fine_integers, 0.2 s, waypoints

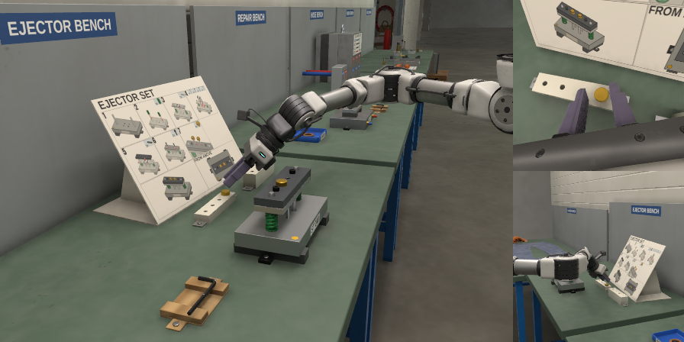R 802 310 59, 57 43 -70, 60 -80 -1, 29. Base. Camera 158 1130 435, 54 -78 -32, -83 -56 -2
80199,31010,5944,-25462,-8455,-10709,2900,0,0,0

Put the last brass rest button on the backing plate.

80990,31522,4643,-25458,-8455,-10723,2900,3,-4,-1
